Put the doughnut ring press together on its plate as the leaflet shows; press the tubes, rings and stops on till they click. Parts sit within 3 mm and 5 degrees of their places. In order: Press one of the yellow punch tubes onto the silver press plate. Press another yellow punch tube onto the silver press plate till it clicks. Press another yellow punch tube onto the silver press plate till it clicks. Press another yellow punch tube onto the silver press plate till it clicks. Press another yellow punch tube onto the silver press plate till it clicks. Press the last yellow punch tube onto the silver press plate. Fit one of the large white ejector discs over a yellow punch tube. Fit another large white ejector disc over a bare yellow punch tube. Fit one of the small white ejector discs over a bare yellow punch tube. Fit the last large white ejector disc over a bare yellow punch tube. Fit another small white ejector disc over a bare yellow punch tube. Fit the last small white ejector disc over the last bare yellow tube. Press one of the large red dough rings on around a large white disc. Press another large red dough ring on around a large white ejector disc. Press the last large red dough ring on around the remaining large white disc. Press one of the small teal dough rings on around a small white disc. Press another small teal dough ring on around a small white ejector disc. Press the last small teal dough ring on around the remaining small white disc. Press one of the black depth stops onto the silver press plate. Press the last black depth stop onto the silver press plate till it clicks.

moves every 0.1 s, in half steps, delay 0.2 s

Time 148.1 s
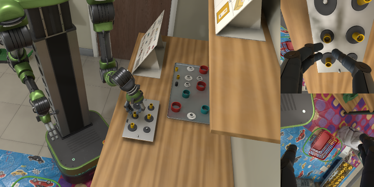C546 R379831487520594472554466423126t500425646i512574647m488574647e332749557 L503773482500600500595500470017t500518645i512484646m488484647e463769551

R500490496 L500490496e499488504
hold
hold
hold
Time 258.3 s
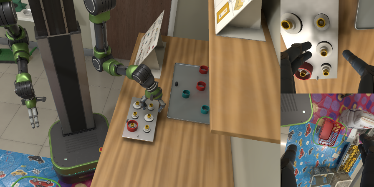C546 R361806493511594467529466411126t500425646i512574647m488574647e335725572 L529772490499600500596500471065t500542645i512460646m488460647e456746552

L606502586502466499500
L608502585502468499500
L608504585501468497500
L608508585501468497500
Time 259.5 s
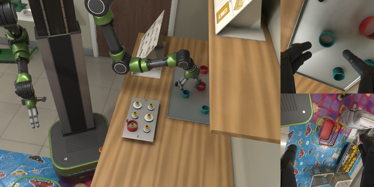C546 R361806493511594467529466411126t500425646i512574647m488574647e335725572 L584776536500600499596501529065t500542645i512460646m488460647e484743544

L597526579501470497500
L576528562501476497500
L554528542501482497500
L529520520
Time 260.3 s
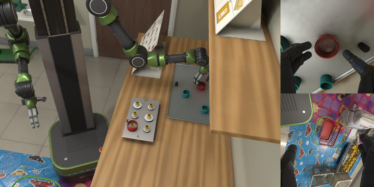C546 R361806493511594467529466411126t500425646i512574647m488574647e335725573 L607783555500600500586500551065t500542645i512460646m488460647e506734548

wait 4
L498506496
L498514496
L498522496
L499524498
L499522498
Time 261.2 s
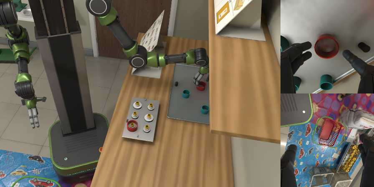C546 R361806493511594467529466411126t500425646i512574647m488574647e335725572 L607784555500600500586500551065t500542645i512460646m488460647e506734548

L499518498t500496500i500504500m500504500
Lt500495500i500505500m500505500
L498508496t500495500i500505500m500505500
Lt500495500i500505500m500505500
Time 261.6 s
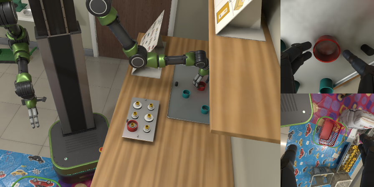C546 R361806493511594467529466411126t500425646i512574647m488574647e335725572 L607788555500600500586500551064t500541645i512460646m488460647e506734548

Lt500495500i500505500m500505500
Lt500499500i500505500m500505500
Lt500498500i500501500m500501500
Lt500494499i500503499m500503499
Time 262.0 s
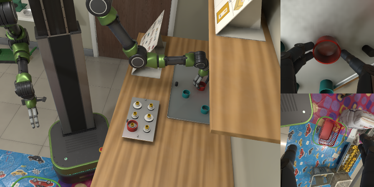C546 R361806493511594467529466411126t500425646i512574647m488574647e335725572 L607788555500600500586500551053t500536645i512466647m488466647e506734548

L499498498t500490498i500505499m500505499
L499482498i500506499m500506499
L499462498t500491499i500507499m500508499
L495446494500502500500
L485442487500504500500
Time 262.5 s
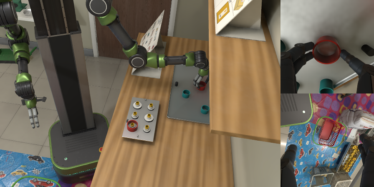C546 R361806493511594467529466411126t500425646i512574647m488574647e335725572 L607787555500600500586500551051t500534645i512466646m488466647e506734548

L460446465501510502500
L434454442501518502500
L410464422500524500500
L400472413500528500500
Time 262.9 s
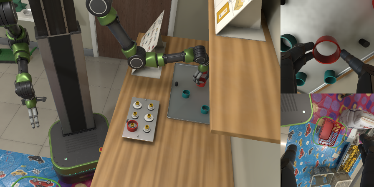C546 R361806493510594467529466411126t500425646i512574647m488574647e335725572 L604777552500600500588500548051t500534645i512466646m488466647e504735547

L394478409500530500500
L395482407501530502500
L395484407501530502500
L395486407501530502500
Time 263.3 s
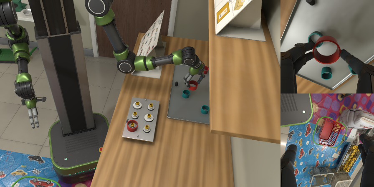C546 R361806493510594467529466411126t500425646i512574647m488574647e335725572 L587772538501600500594499533051t500534645i512466646m488466647e491741544

L393486408499530503500
L393488408498530501500
L393490408498530501500
L395494407498530501500
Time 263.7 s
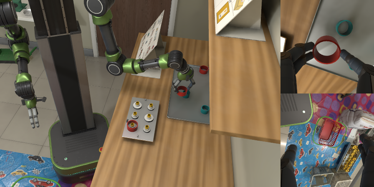C546 R361806493510594467529466411126t500425646i512574647m488574647e335725572 L569769522500600500599500516051t500534645i512466646m488466647e477745543

L395498407501530502500
L395500407501530502500
L392504406501530502500
L392506406498530501500
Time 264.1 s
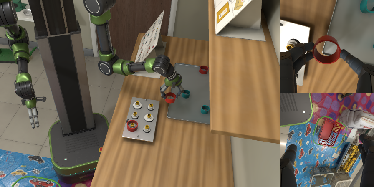C546 R361806493510594467529466411126t500425646i512574647m488574647e335725572 L551768507501600500600499498051t500534645i512466646m488466647e466746545

L396508409498530501500
L403512414498528501500
L421518430499524503500
L444522448499516503500
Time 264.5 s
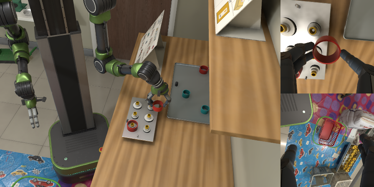C546 R361806493511594467529466411126t500425646i512574647m488574647e335725572 L532769491501600500598499480051t500534645i512466646m488466647e459747549

L469518470
hold
L496504495500502500500
hold
